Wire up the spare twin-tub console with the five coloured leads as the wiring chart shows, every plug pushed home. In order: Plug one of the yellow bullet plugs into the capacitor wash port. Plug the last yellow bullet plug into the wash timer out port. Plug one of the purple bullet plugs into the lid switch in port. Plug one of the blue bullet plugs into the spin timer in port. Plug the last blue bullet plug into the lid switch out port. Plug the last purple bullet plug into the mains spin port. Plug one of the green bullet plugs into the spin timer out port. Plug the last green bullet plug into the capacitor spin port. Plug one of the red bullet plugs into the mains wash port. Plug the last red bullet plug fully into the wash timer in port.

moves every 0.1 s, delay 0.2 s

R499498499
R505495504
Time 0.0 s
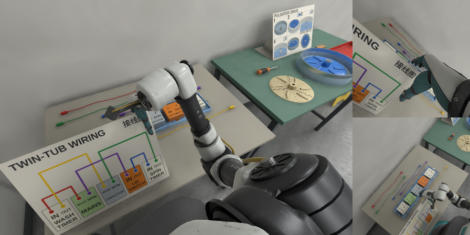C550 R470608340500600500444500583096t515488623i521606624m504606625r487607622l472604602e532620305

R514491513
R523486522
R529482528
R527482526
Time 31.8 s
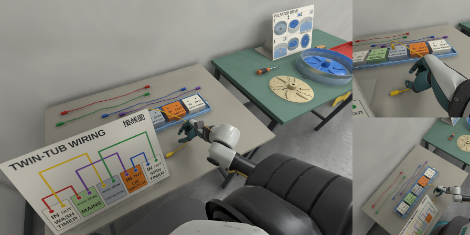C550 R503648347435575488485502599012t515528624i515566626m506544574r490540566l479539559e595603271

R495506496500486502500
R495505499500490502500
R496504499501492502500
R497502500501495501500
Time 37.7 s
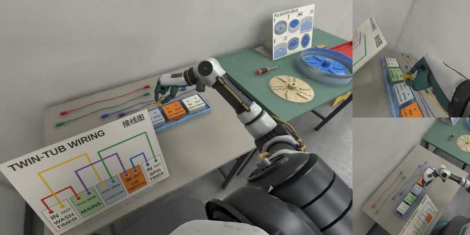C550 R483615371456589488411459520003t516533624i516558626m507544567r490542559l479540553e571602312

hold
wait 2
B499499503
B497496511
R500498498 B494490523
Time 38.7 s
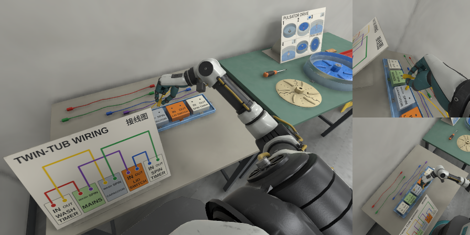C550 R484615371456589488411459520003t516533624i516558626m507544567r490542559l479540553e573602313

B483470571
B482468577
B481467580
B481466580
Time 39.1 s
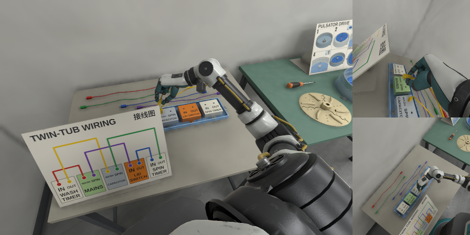C550 R484615371456589488411459520003t516533624i516558626m507544567r490542559l479540553e571602314

B481466578
B482468574
B483470571
Rt501504499i501494498 B485474564
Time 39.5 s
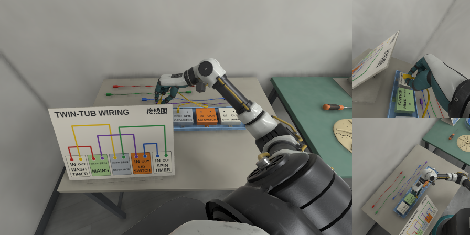C550 R483615371456589488411459520003t516533624i516558626m507544567r490542559l479540553e571602314

B487477555
B490482543
B492486532
B494492521
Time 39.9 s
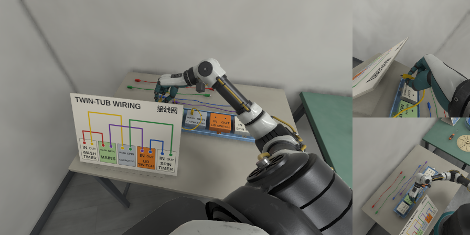C550 R483615371456589488411459520003t516533624i516557626m507544567r490542559l479540553e571602313

hold
hold
hold
hold
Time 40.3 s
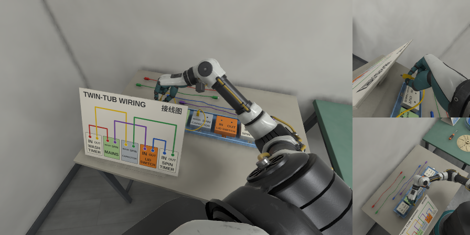C550 R483615371456589488411459520003t517533624i516557626m507544567r490542559l479540553e570602311

hold
hold
hold
R499498499
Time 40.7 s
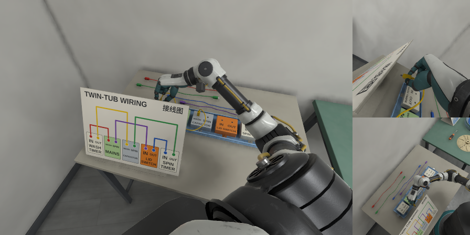C550 R483615371456589488411459520003t517533624i516557626m507544567r490542559l479540553e572602311

hold
hold
hold
R499501503504496500500
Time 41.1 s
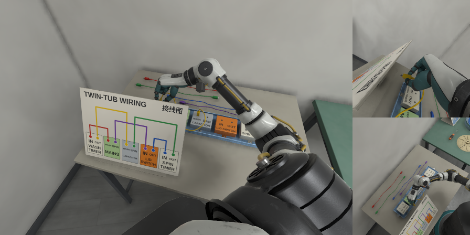C550 R483615371456589488411459520003t517533624i516557626m507544567r490542559l479540553e571602311

R500504507509492500500
R500508510514489500500
R500510512518487500500
R500511515521484500500
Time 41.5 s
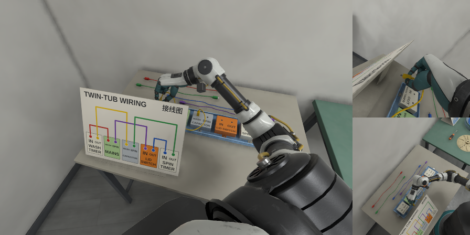C550 R483617373457590493410457510003t517533624i516557626m507544567r490542559l479540553e568603313

R500512517523481500500
R500513518524480500500
R501513519524479501500
R502514519524479501500
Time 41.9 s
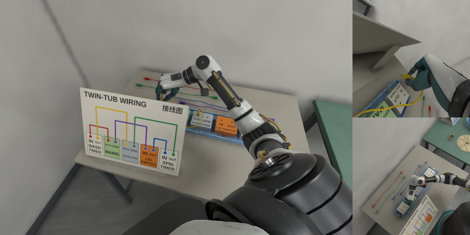C550 R484623382456589512413461469003t517533624i516557626m507544567r490542559l479540553e559605317

R503516518524479501500
R504518517524481500500
R504520516524481501500
R503521513522483501500t500506498
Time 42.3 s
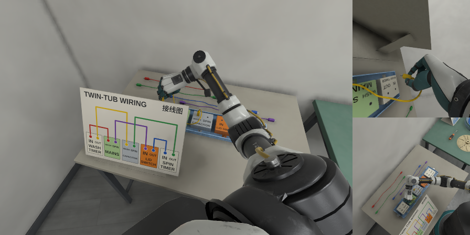C550 R485629390449582525426474438003t517533624i516557626m507544567r490542559l479540553e550603321

R501521511520485501500
R498522508515489501500t500507498i501493498m500500499l500501500
R495522506510492500500t499505499i500495498
R494519503505496500500t500505499
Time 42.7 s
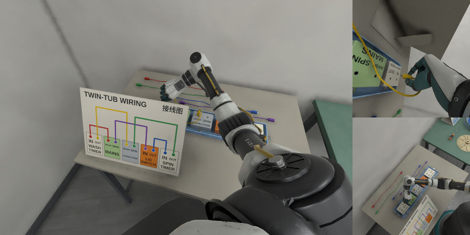C550 R485639396440572536444495417003t517533624i516557626m507544567r490542559l479540553e542602324

R495513501t500506499i501494498
R498506499i501495499
hold
R500498498
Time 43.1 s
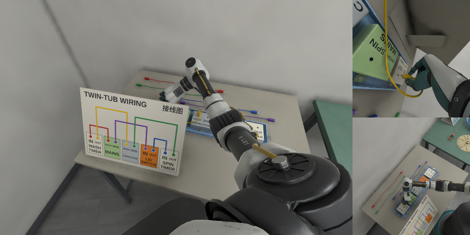C550 R483647398438569537448499414003t516533624i516557626m507544566r490542559l478541553e538601325

Rt500505499i501494498
hold
hold
hold
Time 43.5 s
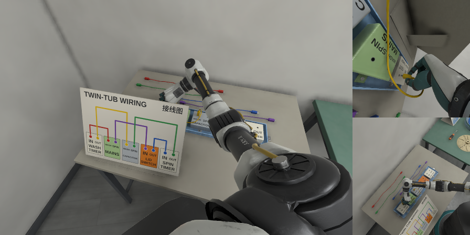C550 R483647398438569537448500415003t516533624i516557626m507544566r490542559l478541553e537601325

hold
R500496498
hold
hold
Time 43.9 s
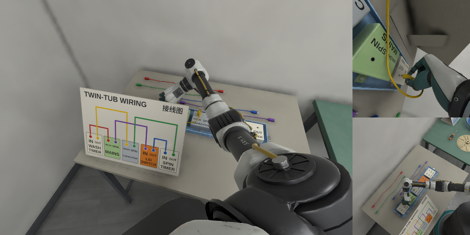C550 R483646398438569537448500415003t516533625i516557626m507544566r490542559l478541553e538601325

hold
R500500498501499502500t501507498i501493498
R499501499502499504500t501508498m500500499r500500499l500500499
R499502499t501509497i501492497r500501498
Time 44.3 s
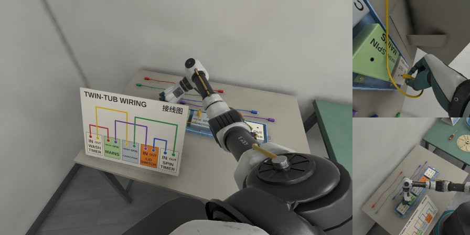C550 R483647398438569537448499414003t516533624i516557626m507544566r490542559l478541553e538601325

R500501499i501491497m500500498
R500501498
R499501498
R499501498
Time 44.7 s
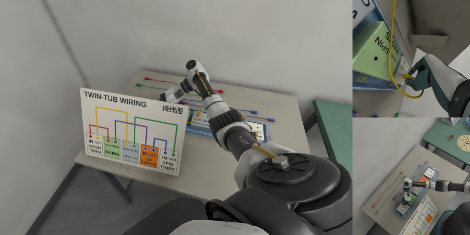C550 R483648398436567538449499414002t517534624i516557626m507544564r490543557l478541552e538601325

R500500498
R500500498
hold
hold
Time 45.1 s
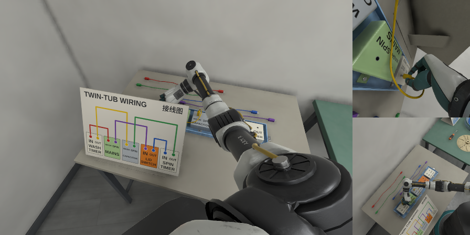C550 R483649398436567538449499414002t516534624i516557626m507544564r490543557l478541552e537601325

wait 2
Rt500512496i502487495
R500499499t501517494i503482493l501500499
R500501500r500500499
R500502500m500501499l500501499
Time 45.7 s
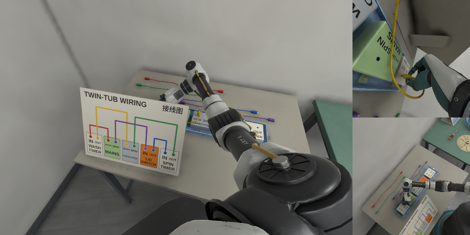C550 R483649398436567538449499414002t516534624i516557626m507544564r490543557l478541552e537600326

R500503500t502520492i504478491
R500503500t503524491i505475489
R500504500t503527489i506471486
R500505500499501499500t504530486i507468483
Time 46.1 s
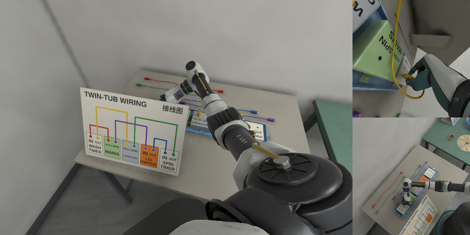C550 R483650399435566538449499414001t516535623i516557626m507545563r490543556l478542551e535599327

R500507499499506499500t504532484i507465480
R500507499500510499500t505534483i508463479
R500507498500512499500
R500504499500511500500t505533483
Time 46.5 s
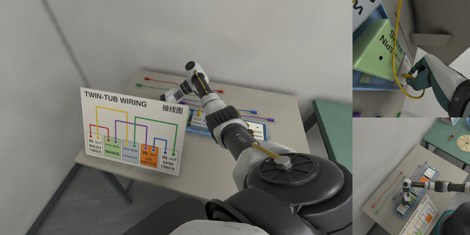C550 R483651399438567540445499417000t516536623i516557626m507545563r490543556l478542551e538602325

R500504501500503500500
R501505502500495499500
R501505503500490499500
R501505503500489499500
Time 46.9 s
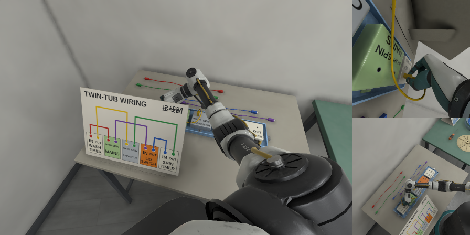C550 R483651400441566545438498421000t515537623i516558626m507545563r490543556l478542551e539604324

R501505502500492499500t505531484i508462478
hold
hold
R500504500
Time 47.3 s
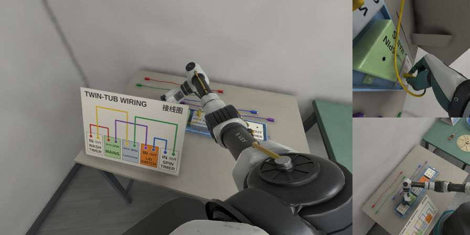C550 R483652400435566537449498414000t516538623i516559626m507545563r490543556l478542551e534597329

Rt504530486
hold
hold
R500501499
R500498499
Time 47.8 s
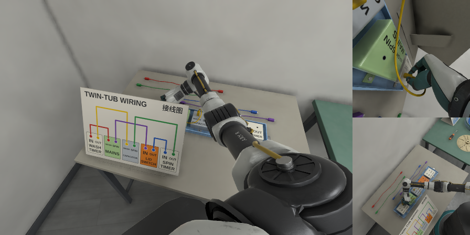C550 R483651400435566537449499414000t516538623i516559626m507545563r490543556l478542551e534597329

R499496499
R499495498t503530484i508461477
hold
hold
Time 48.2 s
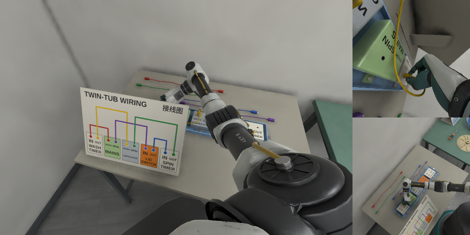C550 R483651399436567537449499414000t517537623i516558626m507545563r490543556l478542551e535599327

R500497498t502524489i506469484
Rt500508497i501489496
R500498499t500499500i500501500
Rt500497500i500503500
Rt500495500i500504500
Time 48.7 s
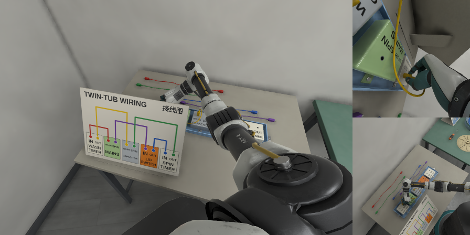C550 R483651399436567537449499414001t517536623i516559626m507545563r490543556l478542551e535599327

R500498498t498494501i499504499m500498503r500499502l501498502
R501498497t498493501i499506499m500499504r500498506l500499503
R506495495t498496501i499504499m500499507l501498505
R511490494500501500500i500502500l500499504
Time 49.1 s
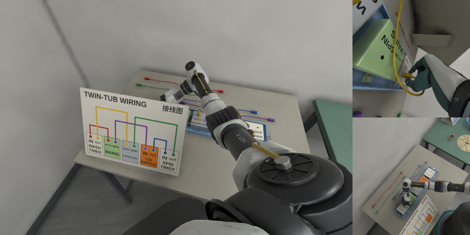C550 R483651399436567538449499414009t517531624i515564626m507544565r490542558l478541552e535599327

R512478494499503498500m500500502r500500502l500500502
R510467495497504496500i500499500m499500502r500500502l500500502
R504455497496507494500m499500502r500500502
R498448500495510493500r500500502l500500502
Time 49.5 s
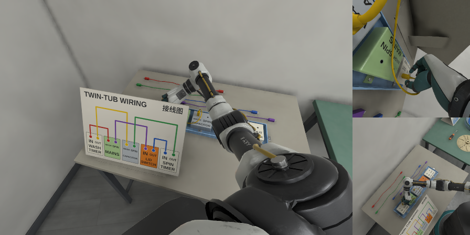C550 R487645397438569539446499416013t515528624i515567626m507544570r490541563l478540557e544602323

R494443504495514492500m500500502r500500502
R494444507495518491500m500500502l501500501
R497446511496523493500m500500502
R500451516498527495500
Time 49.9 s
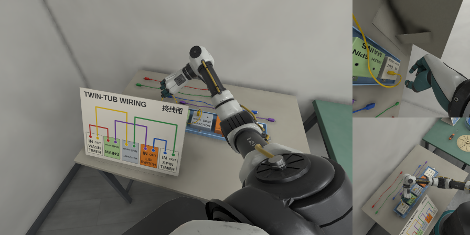C550 R487624399453578542433500426013t515528625i515567625m506543572r490541565l478540559e546600325

R504459523501528497500l500499501
R507467529503529498500
R510473534505529500500
R513476537507529501500
